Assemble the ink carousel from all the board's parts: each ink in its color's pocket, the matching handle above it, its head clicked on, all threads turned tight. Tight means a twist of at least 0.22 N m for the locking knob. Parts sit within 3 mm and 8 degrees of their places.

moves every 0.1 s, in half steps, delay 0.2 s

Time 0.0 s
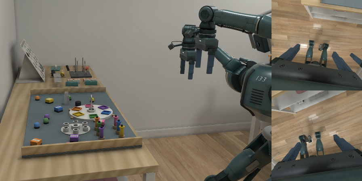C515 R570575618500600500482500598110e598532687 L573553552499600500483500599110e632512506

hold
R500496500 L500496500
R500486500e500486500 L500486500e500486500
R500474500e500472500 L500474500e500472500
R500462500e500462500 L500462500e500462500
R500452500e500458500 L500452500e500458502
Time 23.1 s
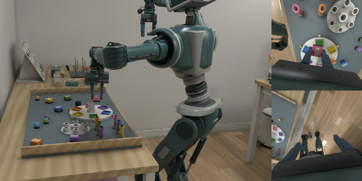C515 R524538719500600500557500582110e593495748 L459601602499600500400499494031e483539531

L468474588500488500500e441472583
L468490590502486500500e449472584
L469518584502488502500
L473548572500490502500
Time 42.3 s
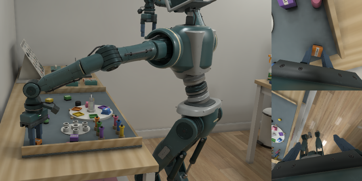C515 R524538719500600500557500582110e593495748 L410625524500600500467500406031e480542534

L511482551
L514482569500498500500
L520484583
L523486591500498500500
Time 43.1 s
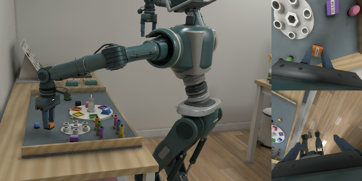C515 R524538719500600500557500582110e593495748 L417618556499600500469500405031e484540530

L522492597502496500500
L522492597e471492525
Re500494500 L523494599500498500500e468488533
L522494597500496500500e466492535
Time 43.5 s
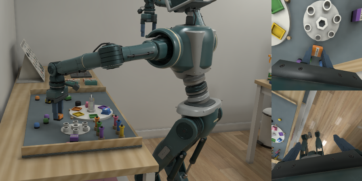C515 R524538719500600500557500582110e593494748 L422616577499600500472500404031e480540534

L522494597500496500500e465494539
Re500498498 L522496597e462490546
L522498597502498500500e462490552
L522500597502496500500
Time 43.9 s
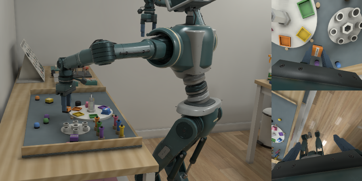C515 R524538719500600500557500582110e593494748 L426615599499600500474500403031e471537543

L522502593
L520506583500498500500
L516512562
L508516536
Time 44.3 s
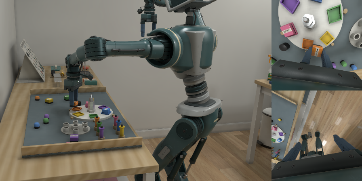C515 R524538719500600500557500582110e593494748 L431615620499600500476500403031e463537556

L503520517
L501518504
L500512500
hold
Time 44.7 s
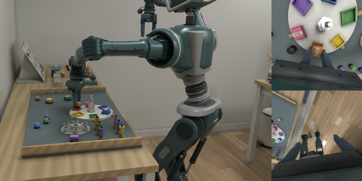C515 R524538719500600500557500582110e593494748 L432619625499600500476500403031e461538560

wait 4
L498500500
L498504500
L498506500
L500510500
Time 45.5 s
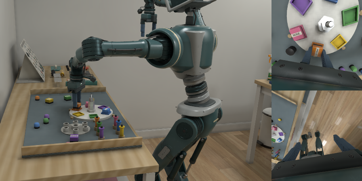C515 R524538719500600500557500582110e593494748 L431620625499600501476500403031e461538561

L500510500
L500510500500500498500
L500508500
hold
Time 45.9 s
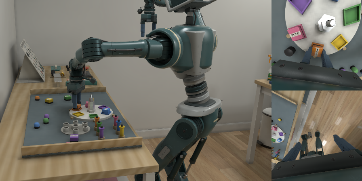C515 R524538719500600500557500582110e593494748 L431622625499600500476500403031e461539561

hold
L500502500500500500510
hold
hold
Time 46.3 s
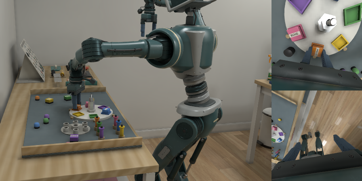C515 R524538719500600500557500582110e593494748 L431623625500600501476501403031e461539561

hold
L500492500500502500500
L500480498500504500500
L502466488500510500500
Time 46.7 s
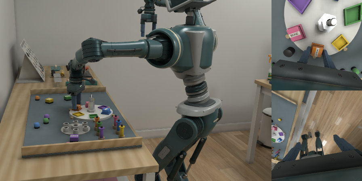C515 R524538719500600500557500582110e593494748 L431622625500600501476501403041e461539561

L505458470500514500500
L507464446500520500503
L510482420500530500500
L512498409500534500500
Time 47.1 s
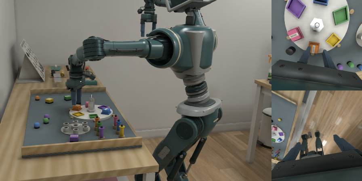C515 R524538720500600500557500582110e593494748 L432614618500600501465500406044e465537554

L514500409500534500500
L513500415500536500500
L512500421500536498500
L511500423498536498503
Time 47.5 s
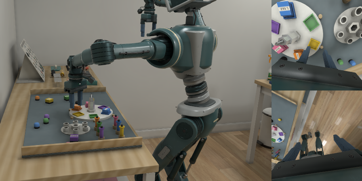C515 R524538719500600500557500582110e593494748 L435614598499600501442500419044e476539538

L509500422498536500500
L509500422500536500500
L511500425500534500500
L511500423500534500500e559514464
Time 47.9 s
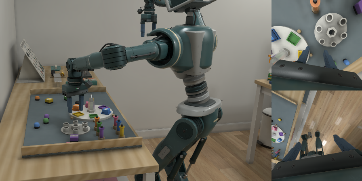C515 R524538719500600500557500582110e593494748 L438614583500600500424500435047e485540530

L512500421500536500500e558518468
L510500419500536500500
L511500413500536500500
L512500409500536500500
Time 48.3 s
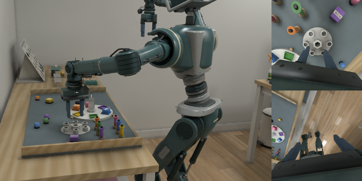C515 R524538719500600500557500582110e593494748 L441614566499600501410500457047e498543522

L513498403500534500500
L513502411498528500500e547510486
L510510429498520500500
L506516454500512500500
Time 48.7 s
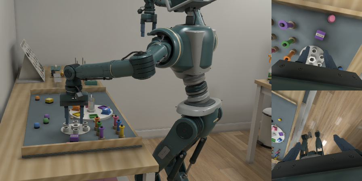C515 R524538719500600500557500582110e593494748 L444614543500600500401500484047e513545516

L501520480500506500500
L501520496
L500512500
L500506500
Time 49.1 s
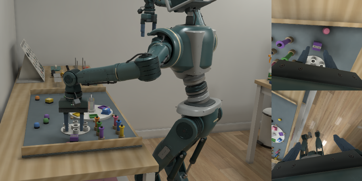C515 R524538719500600500557500582110e593494748 L445618537500600501401500490047e516546516

hold
hold
hold
L500512500
L500524498
